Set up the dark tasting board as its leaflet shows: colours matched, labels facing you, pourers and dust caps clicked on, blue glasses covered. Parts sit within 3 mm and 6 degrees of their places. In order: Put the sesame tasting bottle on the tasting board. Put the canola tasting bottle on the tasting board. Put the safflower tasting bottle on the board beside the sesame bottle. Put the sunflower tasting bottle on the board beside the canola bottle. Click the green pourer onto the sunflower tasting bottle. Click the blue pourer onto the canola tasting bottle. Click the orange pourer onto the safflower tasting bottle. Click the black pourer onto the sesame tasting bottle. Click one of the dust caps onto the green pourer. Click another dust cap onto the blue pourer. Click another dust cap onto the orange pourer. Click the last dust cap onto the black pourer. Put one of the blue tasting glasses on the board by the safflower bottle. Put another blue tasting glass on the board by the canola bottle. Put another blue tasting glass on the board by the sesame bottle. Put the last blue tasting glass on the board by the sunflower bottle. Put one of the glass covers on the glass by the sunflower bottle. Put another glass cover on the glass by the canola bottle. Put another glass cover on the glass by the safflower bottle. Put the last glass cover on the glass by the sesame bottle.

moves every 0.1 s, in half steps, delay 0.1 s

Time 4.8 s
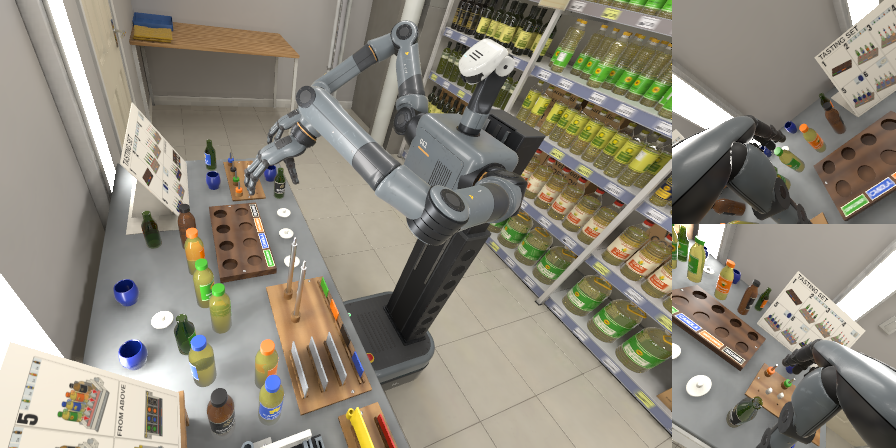C540 R479649525500600500407500463096t517487622i529606624m506607625r482607621e568552566 L478622424500600500593500537096t517513622i529394623m506393625r482393621e563590369

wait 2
Rr501490501
Rr504458495
Rr505437468
Rr504447448
Rr501475453
hold
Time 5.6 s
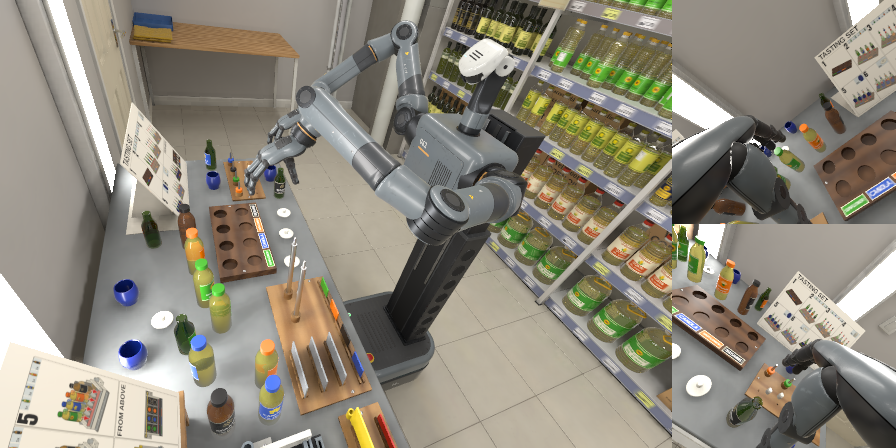C540 R479649525500600500407500463096t517487622i529606624m506607625r487544593e568552566 L478622424500600500593500537096t517513622i529394623m506393625r482393621e563590369

Rr500500492
Rr500500497
R500490500
R500476500
R501452499
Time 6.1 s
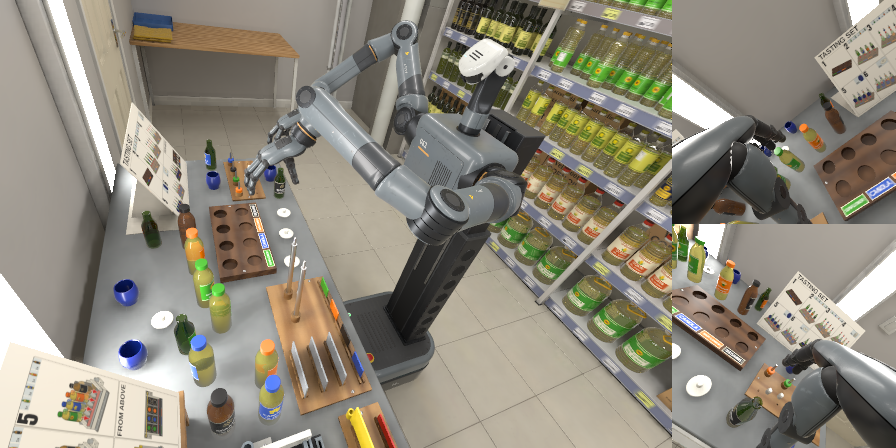C540 R479648526500600500407500463096t517487622i529606624m506607625r487540567e568552566 L478622424500600500593500537096t517513622i529394623m506393625r482393621e563590369

R503428500
R503410500
R501402499e542492497
R500398500e538506510
R499400501e528512514
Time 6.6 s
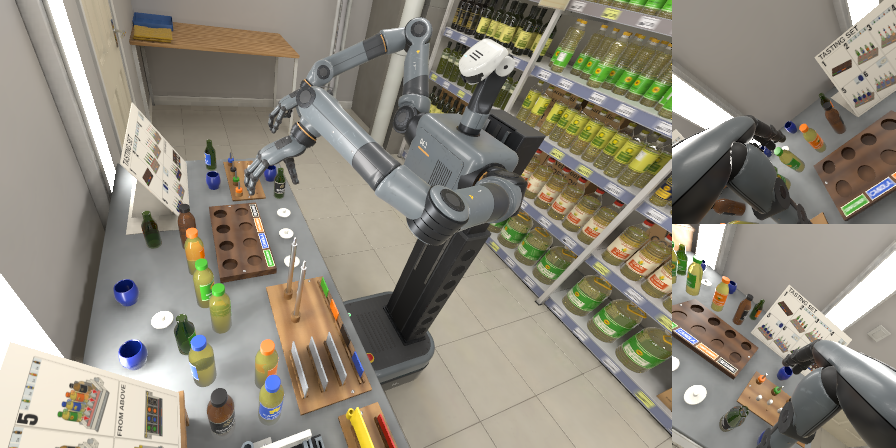C540 R479628525500600500407500463096t517487622i529606623m506607625r487540567e578548564 L478622424500600500593500537096t517513622i529394623m506393625r482393621e563590369

R499400501e520510511
R500400500e513506507
R501402499e504510510
R500406497e493520521
R500424500e486520520
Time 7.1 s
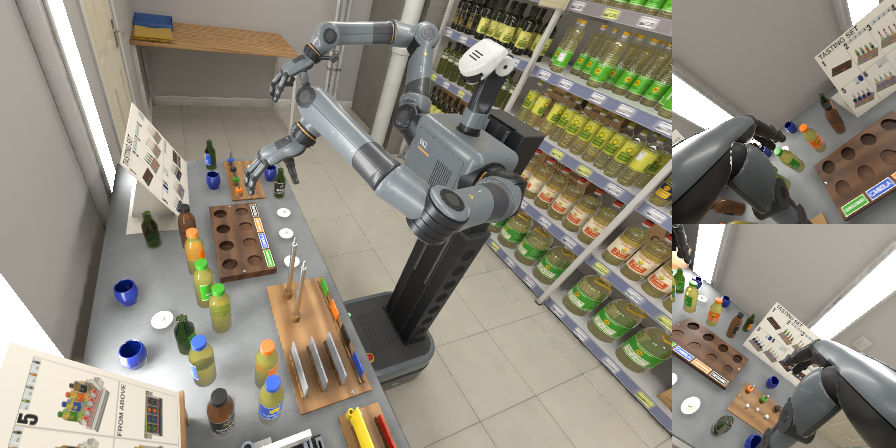C540 R479599525500600500407500463096t517487622i529606623m506607625r487540567e583552568 L478622424500600500593500537096t517513622i529394623m506393625r482393621e563590369

R499448501e489508509
R500472500
hold
hold
hold
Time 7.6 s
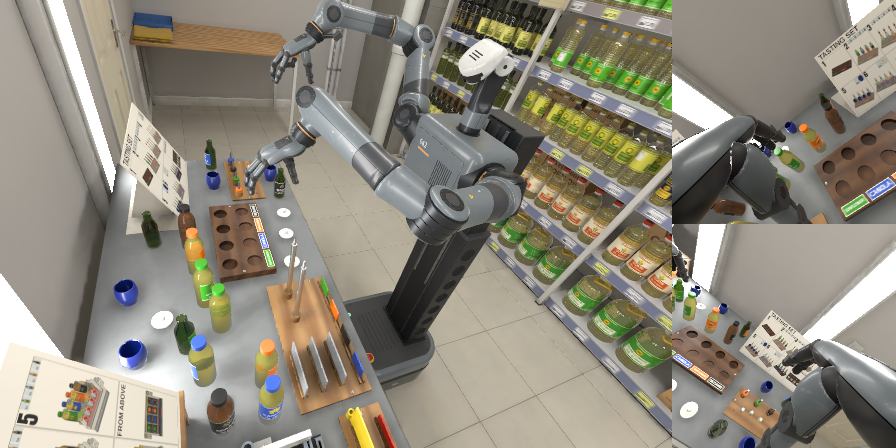C540 R479589525500600500407500463096t517487622i529606623m506607625r487540567e582553569 L478622424500600500593500537096t517513622i529394623m506393625r482393621e563590369

hold
R499500499
R497496492497496503500
R491488480492492509500e499504504
R486478466486486514500e497504503
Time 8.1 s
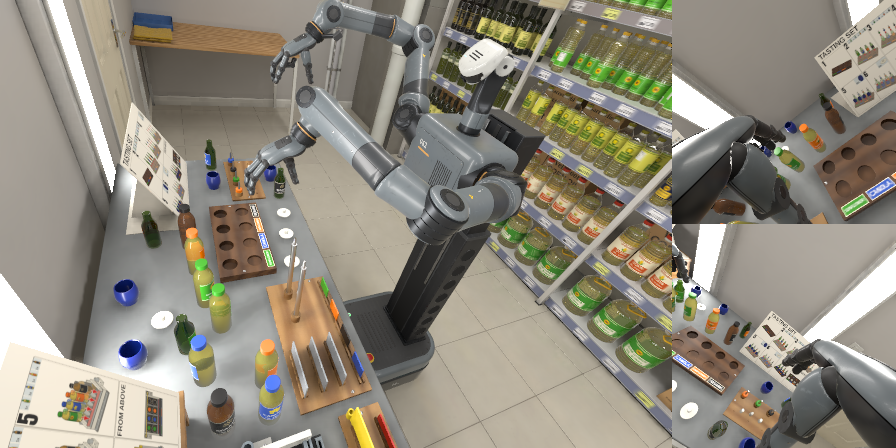C540 R479589525499600499407499462096t517487622i529606623m506607625r487540567e581553569 L478622424500600500593500537096t517513622i529394623m506393625r482393621e563590369

R480468452480484520500e494506506
R474456444476482527500e493510510
R471442441470482533500e492512511
R469430441466484537500e490514513
R466418446463488543500e487516513
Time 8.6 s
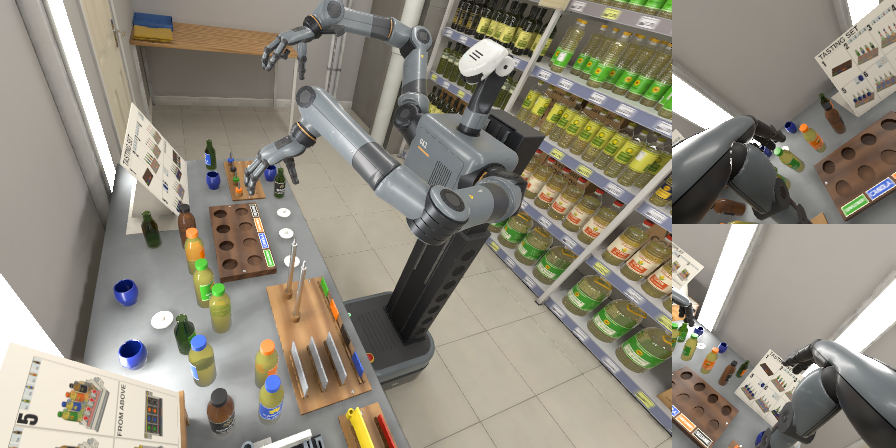C540 R472578511481596479417472451096t517487622i529606623m506607625r487540567e579555571 L478622424500600500593500537096t517513622i529394623m506393625r482393621e563590369

R459408459462496544500e486518514
R453404476461506543500e483520514
R449406497459516541500e482522516
R445418521462526535500e482522516
R441438543466536526500
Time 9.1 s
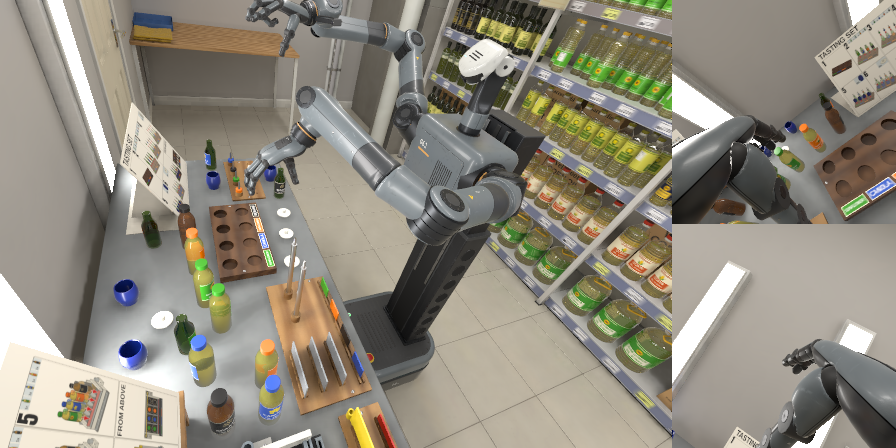C540 R460553501448569450437429469096t517487622i529606623m506607625r487540567e575559574 L478622424500600500593500537096t517513622i529394623m506393625r482393621e563590369

R441460557472544514500e472526514
R445480561480546506500e469528514
R455502554493544493500e463530511
R470514535504536484500e459532510
R486524517514526477500e456530507
